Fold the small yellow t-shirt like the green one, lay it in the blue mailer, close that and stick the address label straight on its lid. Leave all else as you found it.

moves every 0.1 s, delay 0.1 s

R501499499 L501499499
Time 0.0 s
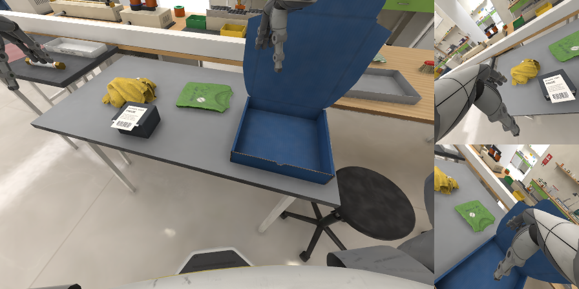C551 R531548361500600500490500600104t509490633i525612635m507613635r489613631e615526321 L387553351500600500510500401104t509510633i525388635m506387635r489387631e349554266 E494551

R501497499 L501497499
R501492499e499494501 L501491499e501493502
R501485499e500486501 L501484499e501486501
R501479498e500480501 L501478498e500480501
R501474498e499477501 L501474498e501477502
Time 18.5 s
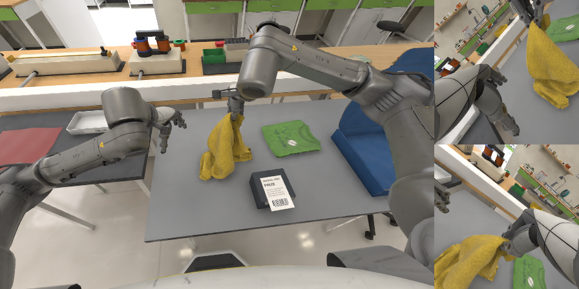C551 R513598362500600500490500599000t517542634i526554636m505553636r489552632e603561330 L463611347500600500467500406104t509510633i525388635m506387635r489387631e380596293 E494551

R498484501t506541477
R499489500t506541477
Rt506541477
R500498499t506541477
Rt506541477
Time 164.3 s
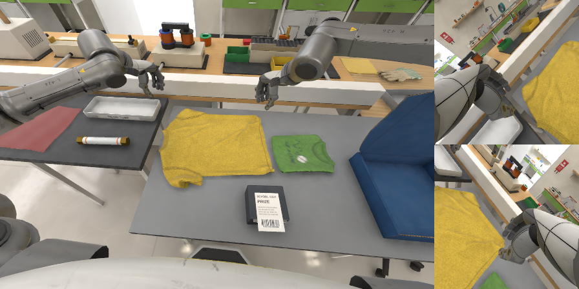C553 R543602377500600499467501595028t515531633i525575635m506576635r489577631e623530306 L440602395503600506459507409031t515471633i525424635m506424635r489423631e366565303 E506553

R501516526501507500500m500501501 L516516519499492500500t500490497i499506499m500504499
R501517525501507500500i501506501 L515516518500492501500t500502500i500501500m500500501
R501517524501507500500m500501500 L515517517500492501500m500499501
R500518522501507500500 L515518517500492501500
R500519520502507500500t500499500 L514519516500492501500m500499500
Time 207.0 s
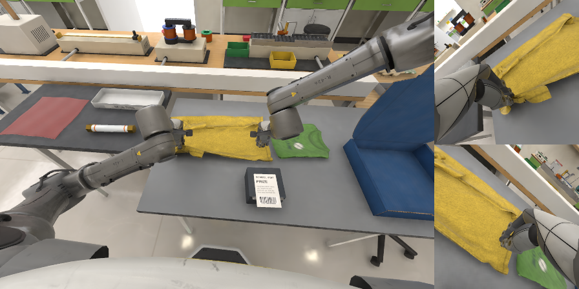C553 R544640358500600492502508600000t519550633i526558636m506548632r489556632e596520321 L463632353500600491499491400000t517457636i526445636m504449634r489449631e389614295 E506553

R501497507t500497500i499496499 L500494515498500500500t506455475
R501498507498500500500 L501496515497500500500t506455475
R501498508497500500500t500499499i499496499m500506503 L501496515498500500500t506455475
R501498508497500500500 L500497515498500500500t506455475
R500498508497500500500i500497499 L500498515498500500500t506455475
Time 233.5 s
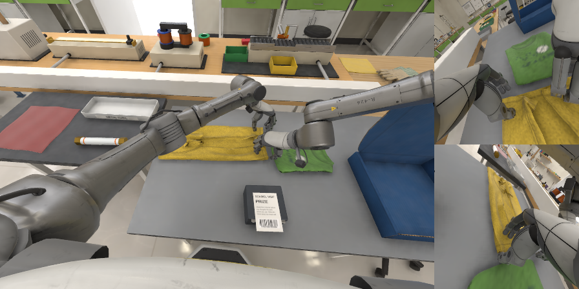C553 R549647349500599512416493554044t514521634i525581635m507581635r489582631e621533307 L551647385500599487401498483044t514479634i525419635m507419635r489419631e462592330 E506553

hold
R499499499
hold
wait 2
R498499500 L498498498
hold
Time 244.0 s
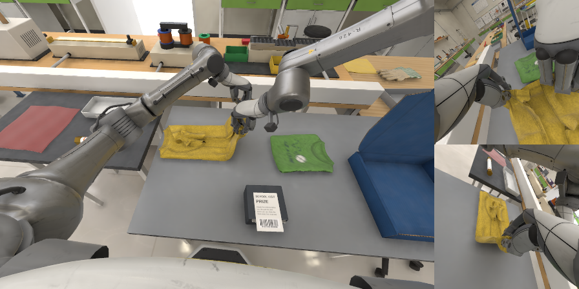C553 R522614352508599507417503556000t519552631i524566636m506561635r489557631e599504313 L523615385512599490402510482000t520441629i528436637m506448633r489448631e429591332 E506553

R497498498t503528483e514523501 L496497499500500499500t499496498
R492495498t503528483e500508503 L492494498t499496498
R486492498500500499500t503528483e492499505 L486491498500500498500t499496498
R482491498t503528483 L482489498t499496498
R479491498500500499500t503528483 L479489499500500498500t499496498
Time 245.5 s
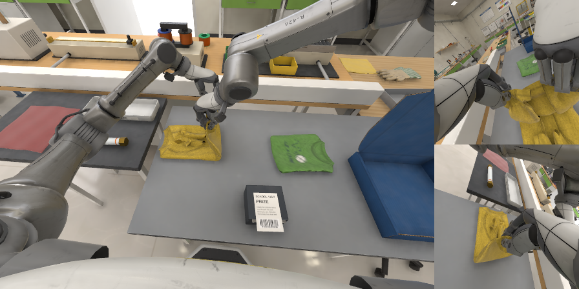C553 R493607352513599505417508556000t519552631i524566636m506561635r489557631e581509322 L493607385521597491404519482000t520442629i527436638m506449633r489448631e406592325 E506553

R476501499t503529483 L476502500500499499500t499495498
R477503498500500499500t503529483 L476503500501499498500t499495498
R478505499t503529483 L477504499t499495498
R478506499499500500500t503529483 L477506499500500499500t499495498
R478507498499500500500t503529483 L478507500500500498500t499495498i495519493
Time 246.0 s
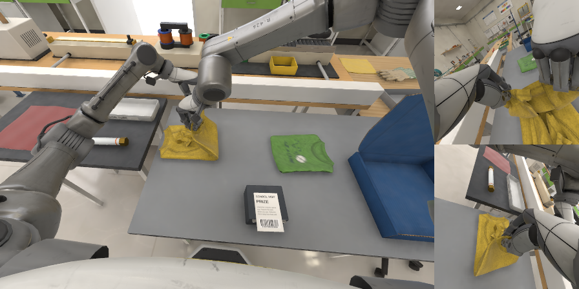C553 R480609352514599504418510556000t519552631i524566636m506561635r489557631e568511325 L480609385524597493404522481000t520442629i527435638m506448633r489448631e397593319 E506553

R478509499500500499500t503529483 L478508500500500498500t499495498
R479509499500500499500t503529483 L478510499500500499500t499495498
R480510499t503528483 L479511499500500498500t499495498
R481512499500500499500t503528482e477513503 L480512500t499495498
R482514499t503529482e476513502 L481513500500500499500t499495498
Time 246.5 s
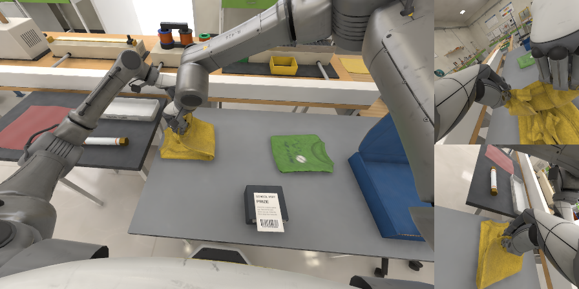C553 R468615352516599502418512556000t519552631i524567636m506561635r489557631e556517328 L468615386528596493405526481000t520442629i527435638m506448633r489448631e391595313 E506553

R482514499500500499500t503529483 L481514499500499498500t499495498
R484514498t503528483 L484514499t499495498
R487513498499500500500t503528483 L487513499501500499500t499495498
R491510499t503529482 L491510499501500499500t499495498
R494507499500500500500t503529482 L494507499t499495498
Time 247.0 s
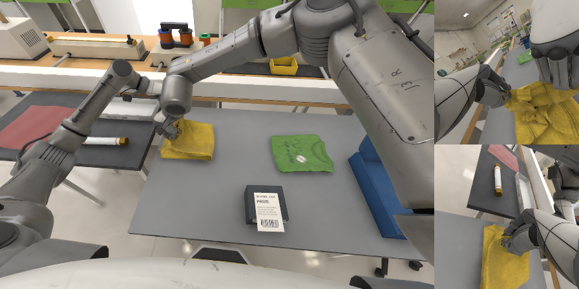C553 R459623352518598500418515556000t519552631i524567636m506561635r489557631e545524329 L459623386531595494406529481000t520441629i527435638m506448633r489448631e388598308 E506553

Rt503529482 L497504499t499495498
R500500498t503529483 L500500499500500500500t499495498
Rt503529483 Lt499495498
Rt503529482 Lt499495498
Rt503529482i497473488 Lt499495498
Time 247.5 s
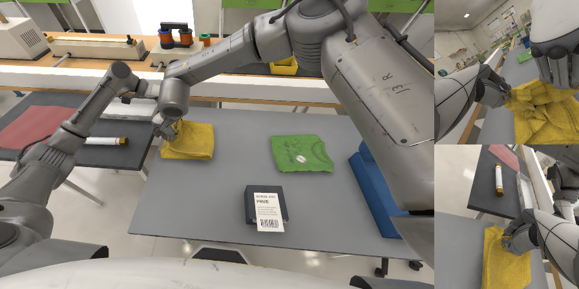C553 R458625352519598500418515556000t519552631i524567636m506561635r489557631e543526329 L457624386531595494407530481000t520441629i527435638m506448633r489448631e387599307 E506553

Rt503529482 Lt499495498
R502499499t503528483 Lt499495498
R502498500t503529483i489478490m499487494r500499500 Lt499495498
Rt503529483i488480491 Lt499495498
Rt503529483 Lt499495498
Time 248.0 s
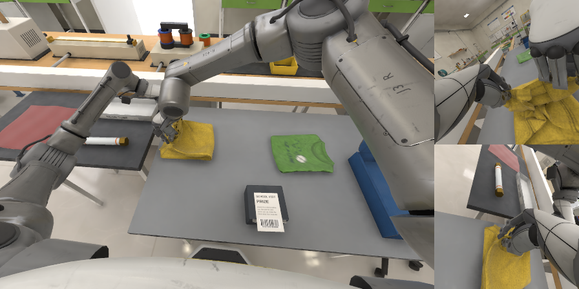C553 R458624352519598500418515556000t519553631i533561635m506562635r489557631e543526329 L457624386531595494406530481000t520441629i527435638m506448633r489448631e387599307 E506553

R501499498t503529483 Lt499495498
Rt503528483i490476489r500499500 Lt499495498
Rt503528483 Lt499495498
Rt503528483 Lt499495498
R500501499t503528483 L501500499t499495498
R499503499t503528483 L500502499t499495498
R497506499500501499500t503528483 L497506500500500499500t499495498
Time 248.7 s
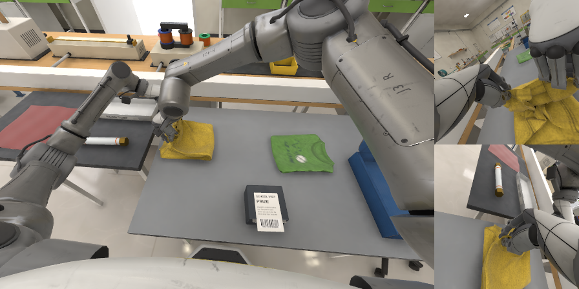C553 R458625352518598500418515556000t519553631i530564636m506562635r489556631e543526329 L457625386531595494406530481000t520441629i527435638m506448633r489448631e387599307 E506553

R496510500t503528483 L495509500t499495498i495520493
R495512500499500500500t503528483 L495512500501500498500t499495497
R495514500499500500500t503528483 L495514500t499495497
R496515500500500499500t503528483 L495515500500499499500t499495498
R497515500500500499500t503528483 L496515500500499499500t499495498
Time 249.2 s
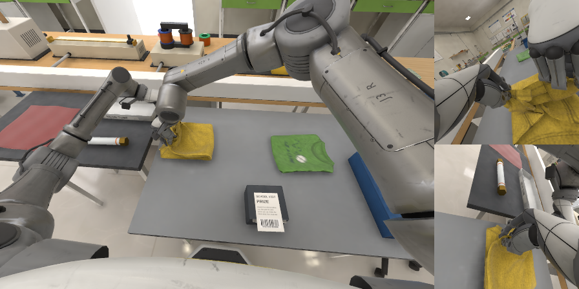C553 R455631353520598499419517556000t519553631i530564636m506562635r489556631e540532329 L455631387534594494407532481000t520442629i527435638m506448633r489448631e388602306 E506553

R497516500t503528483 L497515500501500499500t499495498
R498516500500500500500t503528483 L497516500501500499500t499495498
R498515500t503528483 L498515499t499495498
R499514499500500500500t503528483 L499514499500500499500t499495498
R499511499t503528483 L499511499t499495498
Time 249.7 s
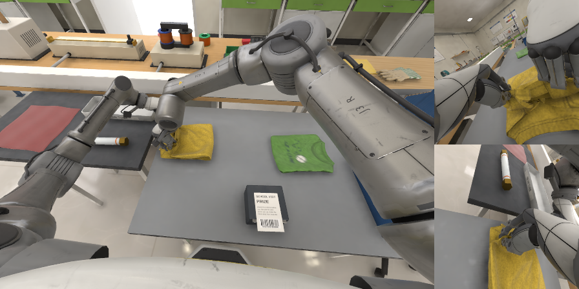C553 R453640353521598498419518556000t519553631i530564636m506562635r489556631e536539329 L453640387536593495408534481000t520441629i527435638m506448633r489448631e389605304 E506553

R500508499500500499500t503528483 L500508499t499495498
R501505499t503528483 L501504499t499495498
R501502499t503528483 L501501499t499495498
Rt503528483 Lt499495498
Rt503528483 Lt499495498
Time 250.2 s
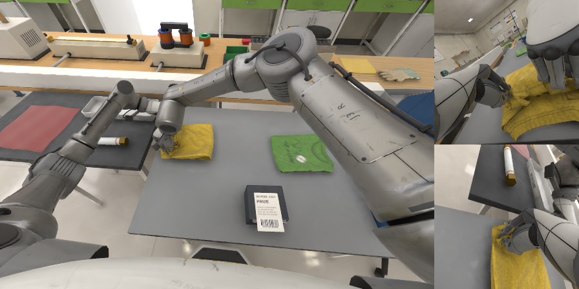C553 R453644354522597498419520556000t519553631i530564636m506562635r489556631e534543329 L452644387537593495408535481000t520441630i527435638m506448633r489448631e391606304 E506553

Rt503528483 Lt499495498
Rt503528483 Lt499495498
Rt502524486i491478491m500489495r500502500 Lt499498499i496517494m500498500r500498500
R500498499t499504496i493490495m501500498r499510501 L499498499t497513503i498505498m500489502r499488501
R499497499t496480503i495507499m501512500r500515500 L498497499500499499500t495529504i498492498m500483501r500477500
R498497499t495471503i499512498m501515500r500519500 L498497499t494534505i498487498m500477503r500476500
R498498499500501501500t495469504i499514500m500516501 L499497499t493538505i497487497m501474504r500485499
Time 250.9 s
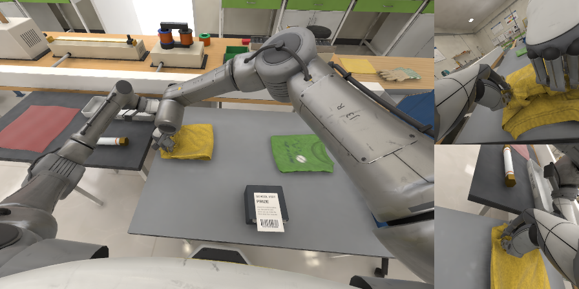C553 R452644354522597498419520556006t518545632i525566635m506567635r489567632e534543329 L452644387537593495409536480000t518452631i526432636m506440633r488433632e390606303 E506553

R498498499t497483501i500509500m500508500r500508500 L499497500t497520501i499492499r500493500
R498497499t499495500m500502500 L499497500t499505500i500498500m500495500r500498500
R498497499t500501500i500499500 L498497499t500498500m500501500
R498497499t500502500 L498497498
R498497499 L498497499m500501500
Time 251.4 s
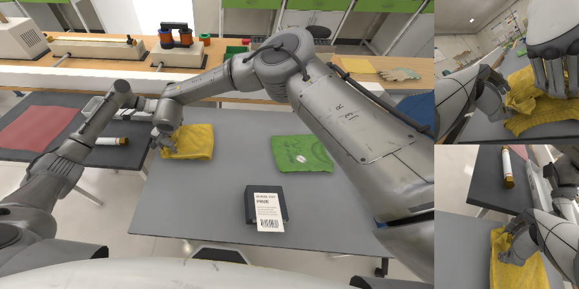C553 R451643354521598498420519557039t514523634i525578635m507578635r489578631e533543328 L450643388538593495409536480040t514478634i525422635m506422635r489422632e390606303 E506553

R498497499 L498497499t500499500
R498498499 L499496499
R499498499 L499497499
hold
hold
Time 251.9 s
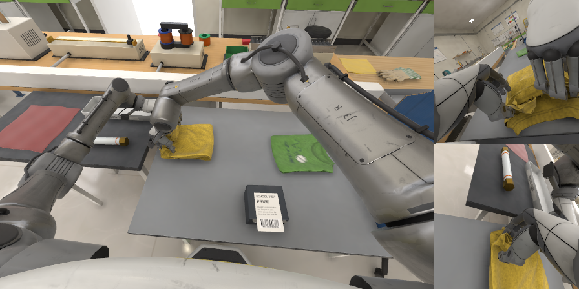C553 R449642354521598497420519556038t514524634i524577635m507578635r489578631e532543328 L449642388537593495409536480038t514476634i525422635m506422635r489422632e389605303 E506553

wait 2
R500498498t500499500i500501500m500501500r500501500 L501498499t500501500m500499500r500499500
R497494498t500497500i500503500m500503500r500503500 L498494499t500503500i500497500m500497500r500497500e498494503
R494488498 L494488500
R492482498 L492482501
R491478498500499500500 L492479501500500501500
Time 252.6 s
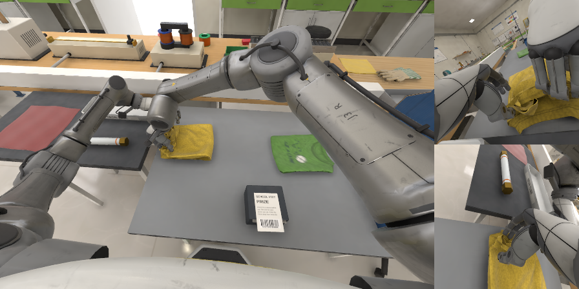C553 R447639354521598498420519557043t514521634i524580635m507580635r489581631e531542328 L447639388537593495409536480043t514479634i525419635m506420635r489419632e388604304 E506553

R494476498 L493477502
R499477498501500501500 L497477503500500502500
R506478497501500502500 L504477503500499504500
R513478497502501503500 L510478503499498506500
R522479497502501503500 L515480503499498507500
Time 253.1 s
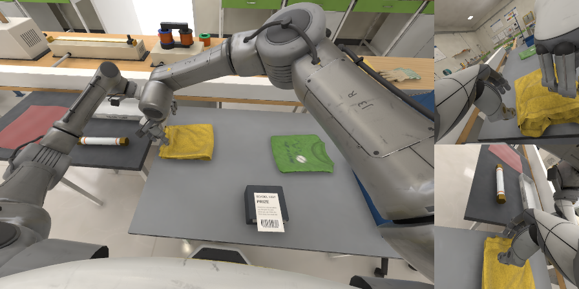C553 R446627353519598499419517556044t514521634i524580635m507581635r489581631e533534328 L446627390533594495407531478044t514479634i525419635m506419635r489419632e385598306 E506553

R528481495502501503500e525477502 L518481504499499507500
R532484495502501503500e528478501 L521482504499498507500
R534486495502500503500e530480500 L522485504499498506500
R534490495501500503500 L521489503499498506500
R532494496501501503500 L520493503499498506500
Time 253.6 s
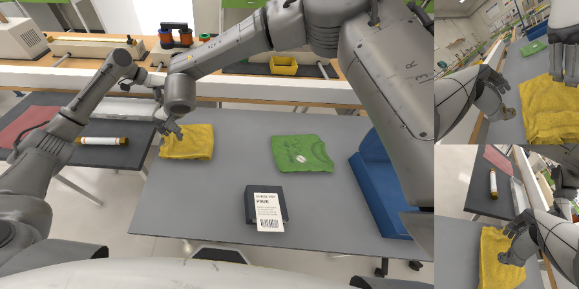C553 R462618352513599504419508558044t514521634i524580635m507581635r489581631e547520328 L455618393521598493405519475044t514479634i525419635m506419635r489419632e388592313 E506553

R530497496502502503500 L519496502499498506500
R529499496502502503500 L518498502499498505500
R529500497502502503500 L518498502499498504500
R530500497503502503500 L518499501499498503500
R531499498503502503500 L517498501500498503500
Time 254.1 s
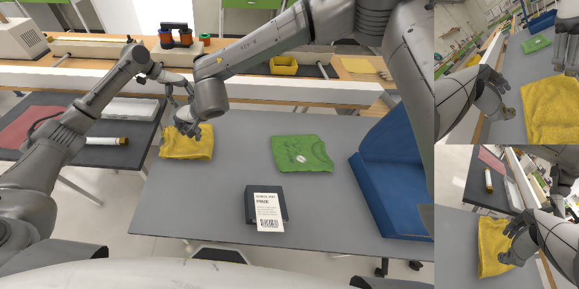C553 R477617351506600507421500561044t514521634i524580635m507581635r489581631e563515327 L465618395512599491405508471044t514479634i525419635m506419635r489419632e394589319 E506553

R531499498502503503500 L517499501500498504500
R529500498502502502500 L516499501499498504500
R525500499502502502500 L515498501499498503500
R520499499502502502500 L511498500500498502500
R514499499 L508499499500499502500
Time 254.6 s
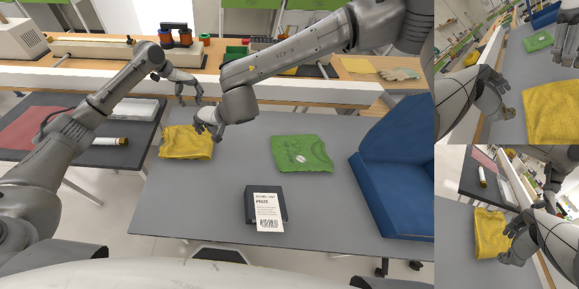C553 R492617351501599512423493564044t514521634i524580635m507581635r489581631e580517325 L472617396506599490406502467044t514479634i525419635m506419635r489419632e399588323 E506553

R508500499
R503500498500500500500
hold
R500499499 L501499499
hold
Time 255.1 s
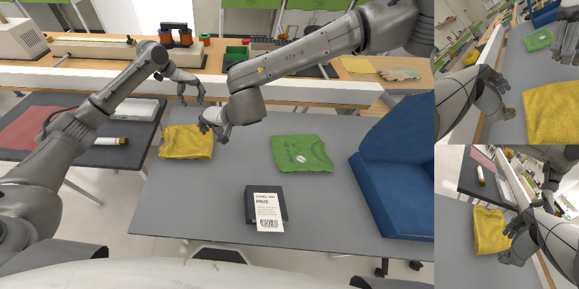C553 R495617351500599512424492564044t514521634i524580635m507581635r489581631e585518324 L474617396504599490406501466044t514479634i525419635m506419635r489419632e401588324 E506553

hold
R501501499500499500500t500498500i500502500m500502500r500502500 L504500497500501500500t500502500i500498500m500498500r500498500
R501503499500497500500 L509502495500502500500
R501505498499495500500 L514505494500503500500
R501507498499494500500 L517507494500504501500
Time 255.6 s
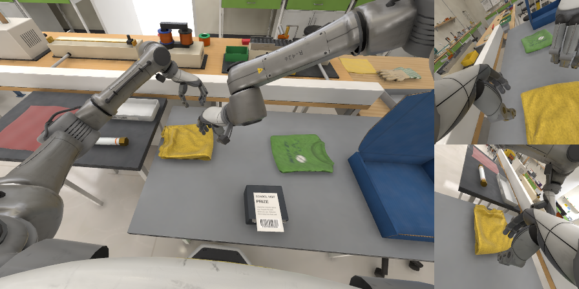C553 R495619351500599512422492562047t513519634i524582635m507582635r489583631e584518324 L476618395504599489405501468047t513481634i525417635m506418635r489417632e402588324 E506553

R501510499499494499500 L518510493500505501500
R500512499499493499500 L518511492500506500500
R500512498499492500500 L518512492500506500500
R501513498500492500500 L517513493500506501500
R501514498500493499500 L515514493500506501500
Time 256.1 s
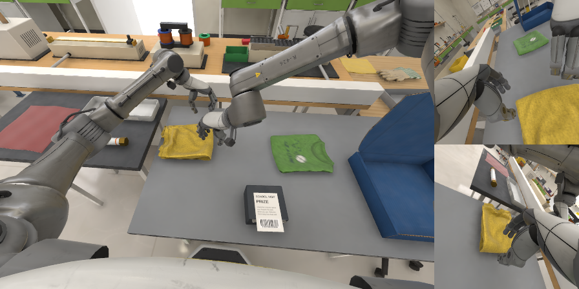C553 R495625351500599510414494551047t513519634i524582635m507583635r489583631e581518325 L486625392502599489402500478047t513481634i525417635m506417635r489417632e408591325 E506553

R501515499499493499500 L513514493500506500500
R500515499499493500500 L509514494500505500500
R500516498499494500500 L508515495500504500500
R500517498 L507516495500503500500
R500517498500499500500 L506518495
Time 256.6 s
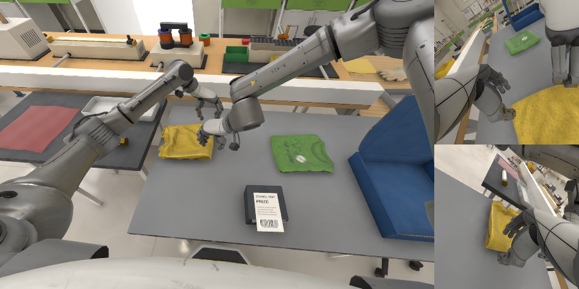C553 R495634351500600509408496540047t513519634i524582635m507583635r489583631e575520327 L491634389501599488401499488047t513481634i525417635m506417635r489417632e413594326 E506553

R500519499 L505519495
R499519499 L504519496
R499519498 L503518496
R500518498 L502517496
R500514499 L501514497
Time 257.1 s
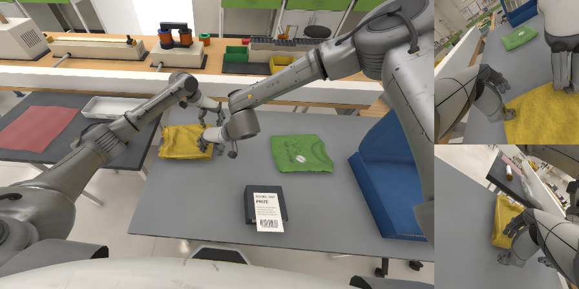C553 R494645351500600508408497540047t513519634i524582635m507583635r489583631e576531329 L493644387500599488401499489047t513481634i525417635m506417635r489417632e415599324 E506553

R500509499 L501509498
R500504499 L501504498
hold
R501500498
hold
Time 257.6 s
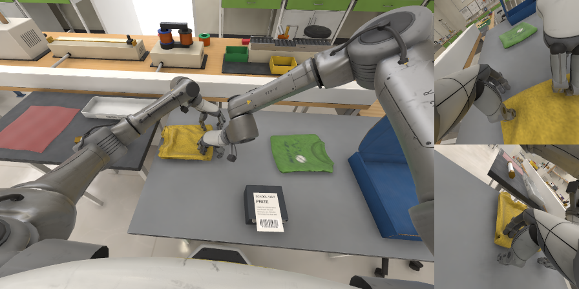C553 R494648351500600509408496540047t513519634i524582635m507583635r489583631e576536330 L493648387500599488401499489048t513481634i525417635m506417635r489417632e416601323 E506553

Ri501501500
hold
L500500499
hold
L500499499
L500499499
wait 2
Ri499500501 L500500499
R500501499 Lt500500501
L500501499
hold
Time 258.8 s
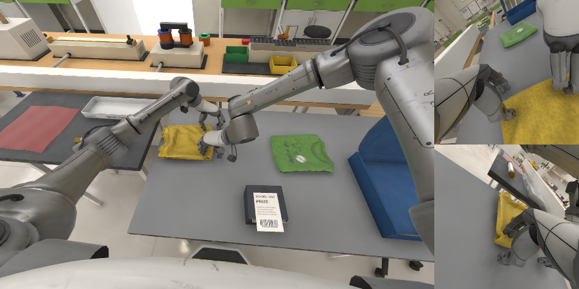C553 R494648351500600509408496540048t513519634i525583636m507583635r489583631e576537330 L493648387500599488401499489047t513481634i525417635m506417635r489417632e416601323 E506553

hold
R501501499 L500501498
Ri500497499r500498500 Lt500497499i500501500r500503500
R500501499t500507500i500494499m500498500r500494500 L499501499t501493499i499503500m500502500r500506500
R499501499t500501500i500497499m500499500r500499500 Lt500497500i500501500r500501500
R499501499t501504500i500497500m500496500r500498500 L499500498t500497500i500504500m500505500r500502500
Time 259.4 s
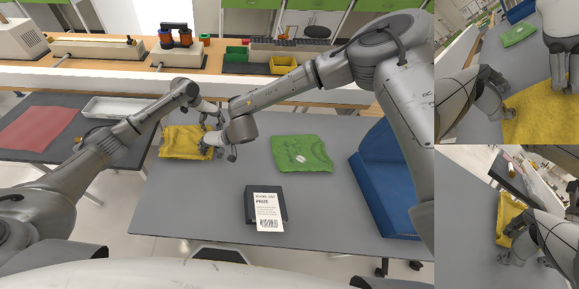C553 R494649351499600509408496540045t514520634i524581635m507582635r489581632e576537330 L493649387500599488401499489045t514479634i525418635m506418635r489420632e416601323 E506553

R499500499t501504500i500495500m500496500r500497500 L499500498t501496500i500505500m500505500r500503500
R499500499t501504500i500496500m500496500 L498501498m500505500
R499500499t501504500i500495500m500496500r500495500 Lt501496500i500505500m500505500r500505500
R499500499t501503500i500496500m500496500 L499500498i500502500m500501500r500505500
Rt501503500i500495500m500496500r500495500 L499500498t501486497i499508498m500504499r500505500
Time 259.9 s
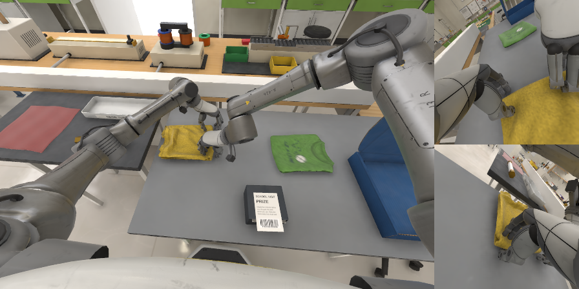C553 R493649352499600509408496540034t515526634i524576635m507577635r489576631e575537330 L492649387500599488401499489034t514474634i525424635m506425635r489424632e415601322 E506553

R499501499t501503500i500495500m500496500 L499501498t500499500i500501500m500501500r500501500
Rt501503500i500495500m500496500r500495500 L499501499t500499500i500504500m500505500r500503500
R499500499t501503500i500495500m500496500 L499500499500500500500t500500501r500503500
R499501499t501503500i500495500m500496500r500495500 L499501498i500504500m500505500r500506500
Rt501504501i500495500m500496501 L499502498t500498501i500504500m500505500
